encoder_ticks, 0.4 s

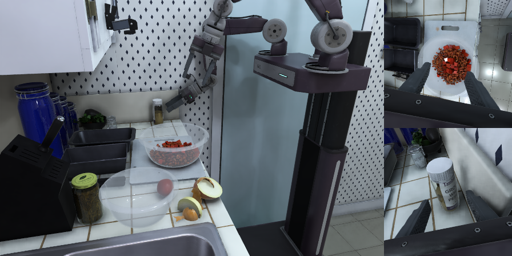R joints 28 81 106 159 64 -4, 537 -339 91, 85 -8 -53, -8 -100 3, 69. L joints -21 26 109 -1 23 100, 481 27 317, 35 -14 -93, -91 18 -37, 67. Torso joints 913. Camera 704 1006 528, -20 -90 -38, -98 21 0
2365,2970,3253,3853,2781,1997,69,1804,2338,3292,2042,2314,3187,67,913

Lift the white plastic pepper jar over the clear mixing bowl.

2359,2978,3242,3857,2780,1996,92,1798,2340,3286,2032,2319,3201,67,913
